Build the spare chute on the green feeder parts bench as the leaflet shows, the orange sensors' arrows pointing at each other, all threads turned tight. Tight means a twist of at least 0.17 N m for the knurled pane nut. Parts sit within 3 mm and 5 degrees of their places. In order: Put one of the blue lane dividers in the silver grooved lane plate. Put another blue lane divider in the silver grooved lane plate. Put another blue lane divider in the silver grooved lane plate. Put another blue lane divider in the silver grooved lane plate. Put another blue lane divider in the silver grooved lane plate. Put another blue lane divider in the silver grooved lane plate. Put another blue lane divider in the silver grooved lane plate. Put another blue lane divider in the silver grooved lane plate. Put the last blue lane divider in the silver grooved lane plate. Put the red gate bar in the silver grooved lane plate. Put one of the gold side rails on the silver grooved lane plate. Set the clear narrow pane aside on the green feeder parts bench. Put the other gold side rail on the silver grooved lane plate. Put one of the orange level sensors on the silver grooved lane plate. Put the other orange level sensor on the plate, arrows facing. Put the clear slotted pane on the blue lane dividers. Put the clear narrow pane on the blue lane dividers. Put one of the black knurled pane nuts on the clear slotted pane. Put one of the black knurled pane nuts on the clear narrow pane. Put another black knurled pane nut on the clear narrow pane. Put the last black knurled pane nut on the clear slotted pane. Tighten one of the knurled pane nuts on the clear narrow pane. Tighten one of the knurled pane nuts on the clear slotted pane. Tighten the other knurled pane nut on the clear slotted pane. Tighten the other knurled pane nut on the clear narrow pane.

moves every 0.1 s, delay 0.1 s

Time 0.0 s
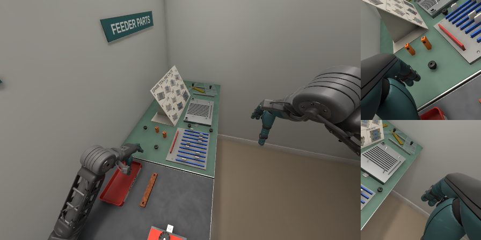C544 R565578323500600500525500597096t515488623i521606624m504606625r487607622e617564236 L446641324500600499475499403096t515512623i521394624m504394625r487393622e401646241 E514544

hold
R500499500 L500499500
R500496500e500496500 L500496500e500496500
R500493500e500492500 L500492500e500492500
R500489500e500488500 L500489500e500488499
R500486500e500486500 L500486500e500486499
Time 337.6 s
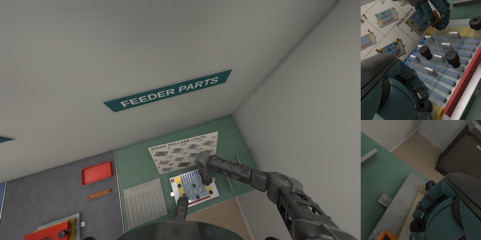C569 R544728240499600500528501404018t515531624i524563625m506564625r490540564e600630232 L508728200500600500477500403017t515469624i523437625m506436624r490460564e433624156 E500569

R500500499500526500500t501515496i499492498m499493498r500500497 L500501501500526501500t502485496i499508498m500507498r500500497
R500500499500544500500 L500500500500544501500e461508520
R501500499500549500500t501516496m500494498r500500497 L500500500500549500500t501485495r500499497
R500499500500547500500t503516495 L501500501500548499500t500485495e452519555
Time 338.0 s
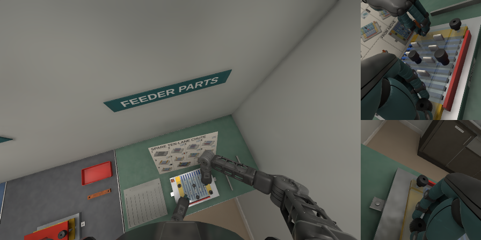C569 R544728239500600501487500401016t514531624i524562625m506562625r490540561e607629224 L508728200499600501440500420016t516468624i524437625m506438625r490460561e420627163 E500569

R500500500500545500500r500501497 L502499501500546499500r500499497
R500500500500544501500 L500500501499544500500e466518581
R501499500500544501500 L500500500499543501500t500484495m500505498r500499498e480513578
R500500499500544500500i498492497r500501499 L500500500499544501500e491509575
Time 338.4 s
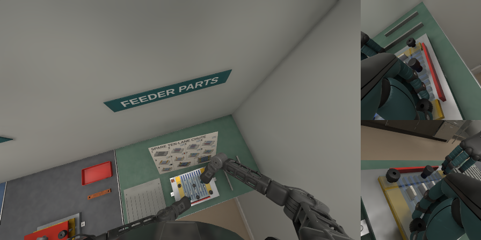C569 R544728239499600500429500429016t514532624i524562625m506563625r490541557e614625212 L508728200500600501404500473016t516469624i524438625m506438625r490459558e406634193 E500569

R500500499501544500500 L501500500499545500500e501506573
R500499500501545500500 L500500500499546500500r500499499e511503569
R500499500501546501500 L501500500499547500500e521501568
R500500500501548501500e499493456 L502500500499549501500
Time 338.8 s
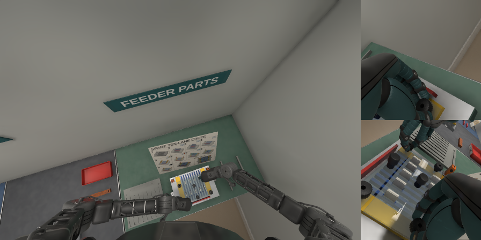C569 R544728239500600500401500487016t514532624i524562625m506563625r490542557e619621198 L508728200500600501407500536016t516469624i524438625m506438625r490457556e410635221 E500569

R498499500501550501500 L502500499499552501500e544495568
R497499501500552501500 L501500499499553501500
R497499501500552501500e439505418 L501500499499553501500
R499499500501547500500e428502426 L501500499499547501500
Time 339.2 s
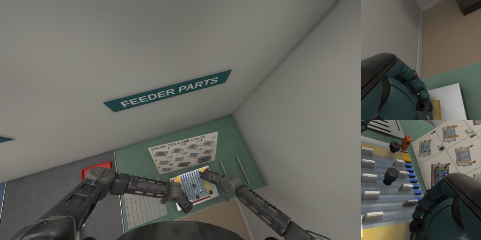C569 R544728239498600500417498556016t514531624i524562625m506562625r490542557e606621171 L508728200500600501455499589016t516469624i524438625m506438624r490457556e428633244 E500569

R500499500501529499500 L501499499499529501500
R500499500 L501500499500511501500
L502500499
R500499501500500500500 L501500499500501500500
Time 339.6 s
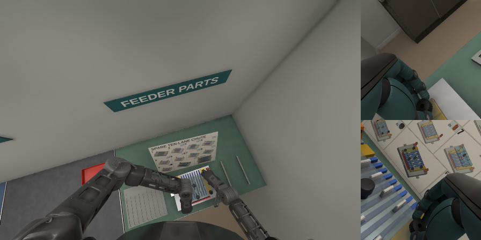C569 R540732239499600501440498580016t514531624i524562625m506563625r490542557e589625160 L505732200500600501488499599016t516469624i524438625m506438624r490457556e433636246 E500569

hold
hold
R499499501500497500500t503511497i499495499m500496498r500501499 L501500499500497500500t500489497i499504499m500504499
R499499501500491500500t501503499i500498499m500499499r500501500 L501500499500491500500t500497499i500501499m500501499
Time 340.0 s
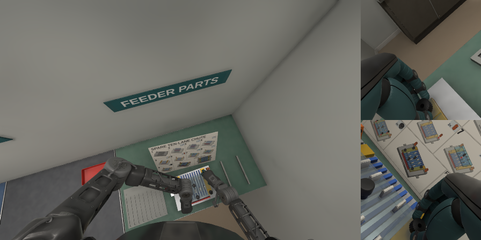C569 R544728239499600501441498581016t514531624i524562625m506563625r490542556e593621160 L508728200500600500489500599016t516469624i524438625m506438624r490457556e436632247 E500569

R499499501500475500500t500499500i500501500m500501500r500499500e545500538 L501500499500475500500t500501500i500499500m500499500
R499500501500458500500t499497500i500504500m500504500r500499501e560499562 L501500499500458500500t500503500i500496500m500496500
R500500501500450500500t499496499i500506500m500506500e559496579 L500500500500449500500t500504500i500494500m500494500
R502500500500448500500t500496499i500506500r500499504 L499500500500448500500t501504500i500494501m500494501r500502504e450507451
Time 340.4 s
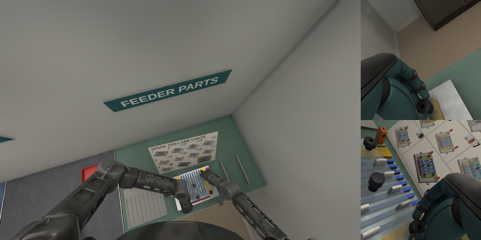C569 R543728240499600502413498549024t515526624i524565625m506565625r490542557e613621182 L509728200500600500449500586023t515473624i524435625m506435625r490457556e422634240 E500569

R504501498499449499500t500497500m500503501r500499505e523498565 L499500500501449499500t500503500r500501505
R503501498499451499500t500499501r500499506 L499500499501451499500i500498500r500501505
R499500498499452500500r500499505 L498500499501453499500r500501505e475500424
R500500500499454500500m500501500r500499504 L498501501501454500500r500501505e487497428
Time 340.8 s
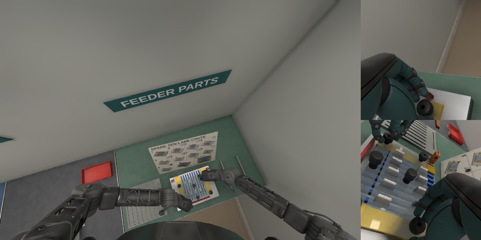C569 R544728239500600502402500480032t514523624i524569625m506569625r490541563e618622204 L509728200500600500405500532030t515476624i524430625m506431625r490459562e407635212 E500569

R500500501499456500500 L500500502501455500500e497494429
R500501500499456500500r500500501 L500500499501456500500e506492428
R499500500499456500500 L500500499501456500500e515489430
R499500500499455500500 L500501501501454500500e528485426
